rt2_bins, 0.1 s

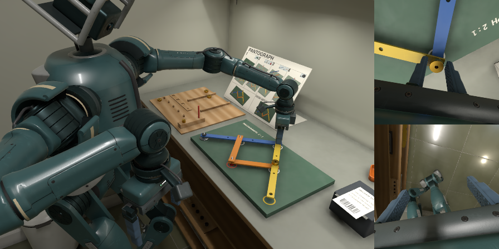R 311 -312 231, -1 0 -100, -38 -92 0, 110. L 603 284 62, 0 0 -100, 8 100 0, 34. Base. Camera 466 -663 676, -20 83 -52, 97 22 -3

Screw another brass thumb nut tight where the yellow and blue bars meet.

0 128 128 128 128 128 128 0 128 128 128 128 128 160 177 128 128 128
